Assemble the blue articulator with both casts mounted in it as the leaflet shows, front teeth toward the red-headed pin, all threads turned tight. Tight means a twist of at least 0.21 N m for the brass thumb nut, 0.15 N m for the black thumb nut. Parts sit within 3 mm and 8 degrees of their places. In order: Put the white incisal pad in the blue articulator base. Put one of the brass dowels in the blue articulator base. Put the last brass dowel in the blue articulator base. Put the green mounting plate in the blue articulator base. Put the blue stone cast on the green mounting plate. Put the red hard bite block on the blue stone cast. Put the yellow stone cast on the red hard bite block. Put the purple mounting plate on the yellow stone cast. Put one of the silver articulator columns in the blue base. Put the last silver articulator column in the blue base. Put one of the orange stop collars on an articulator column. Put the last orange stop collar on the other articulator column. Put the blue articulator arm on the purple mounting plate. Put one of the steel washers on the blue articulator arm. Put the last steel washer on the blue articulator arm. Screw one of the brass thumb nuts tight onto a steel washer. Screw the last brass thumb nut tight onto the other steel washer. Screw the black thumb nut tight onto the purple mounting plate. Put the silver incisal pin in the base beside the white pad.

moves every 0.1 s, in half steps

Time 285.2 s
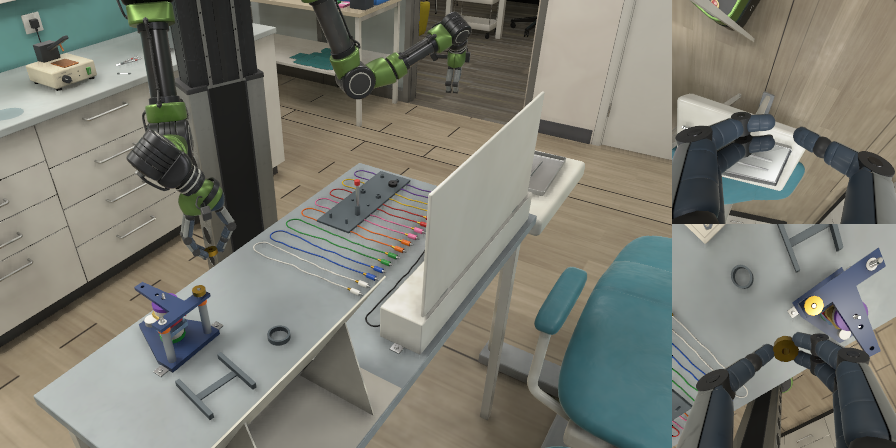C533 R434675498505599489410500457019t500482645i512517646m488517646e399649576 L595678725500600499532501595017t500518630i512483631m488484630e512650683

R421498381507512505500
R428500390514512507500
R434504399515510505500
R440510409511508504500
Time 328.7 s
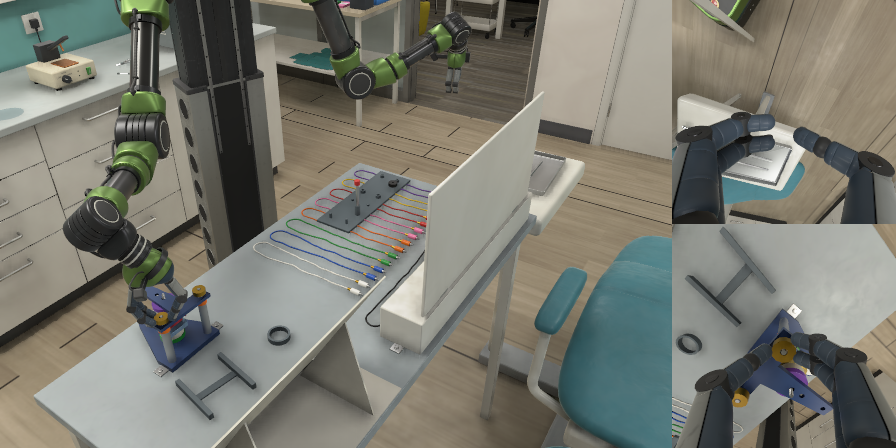C533 R416689465500600500400500491019t500479645i512515646m488516646e394632549 L595678725500600500532500595017t500518630i512483631m488484630e512651683

R497498505500630500500t500529485i500478490m500476490
R498496504500634500500t500526487i500482492m500478490
R500496506500634500500t500525488
R500496506499634498500i500483493m500478491
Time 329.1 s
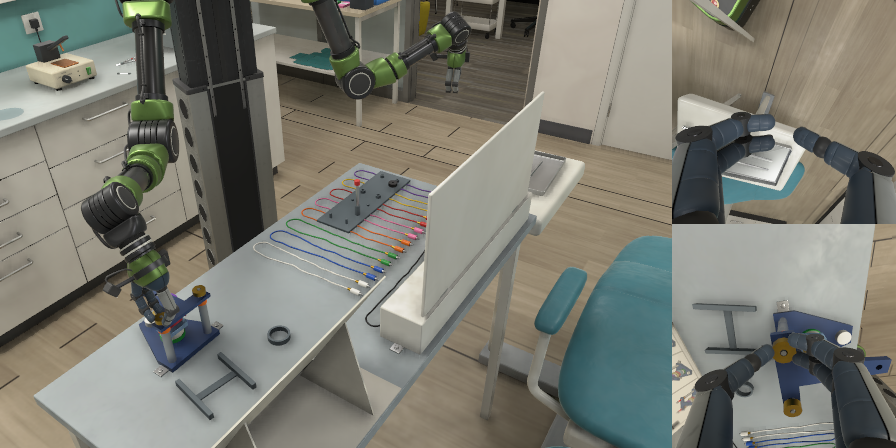C533 R415689465499600502426499568016t500481644i512513645m488516646e395642561 L595678725500600500532500595017t500518630i512483631m488484630e512651683

R501496504497626500500t500518492i500488495m500483494
R501494504497586500500t500506498i500496499m500494499
R503496503497534500500t500499500i500501500m500501500
R501496502497466500500t500498500i500503500m500502500
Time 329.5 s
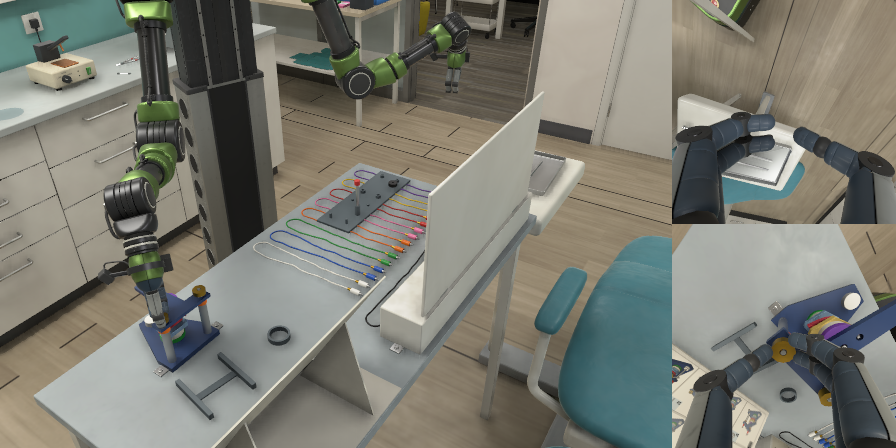C533 R415689466501600501464499593019t500479645i512513646m488517647e397645567 L595678725500600500532500595017t500518630i512483631m488484630e512651683

R501496502498412501500t500497500i500504500m500503499
R500498500500380500500
R498498501499370498500
R499498498499368496500
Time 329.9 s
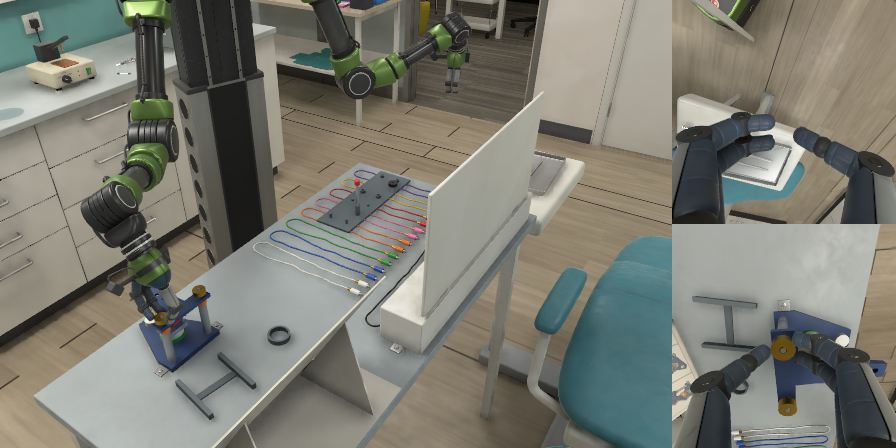C533 R416689466499600500411499545025t500476645i512517646m488519646e395641561 L595678725500600499532501595017t500518630i512483631m488484630e512650683

R497498500500368497500t500502501i500499501m500497501
R499498498500368497500t500503501
R498496501502384499500t500503501
R498496501502460499500t500505500
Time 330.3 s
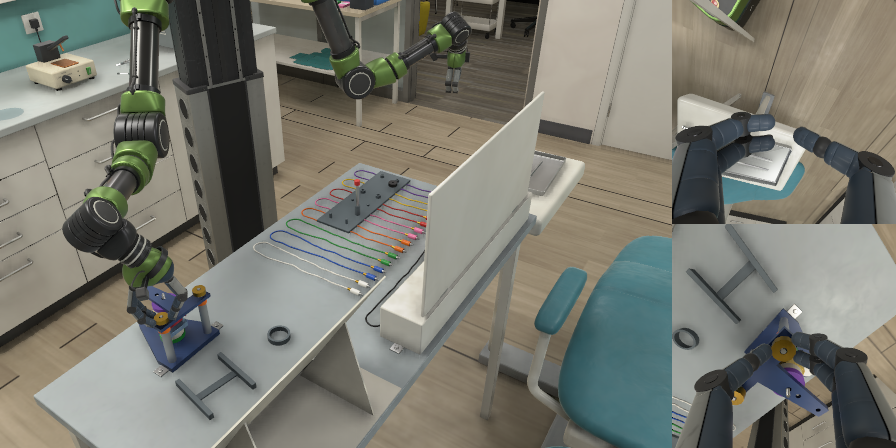C533 R416689466500600500404500471022t500478646i512517647m488517647e394632548 L595678725500600500532500595017t500518630i512483631m488484630e512650683

R498498501500548500500t500506498i500495498m500495498
R497498503500608500500t500516493i500487495m500486494
R498498504500628500500t500516493i500487495m500485494
R497498503500632500500t500514495i500490497m500488496
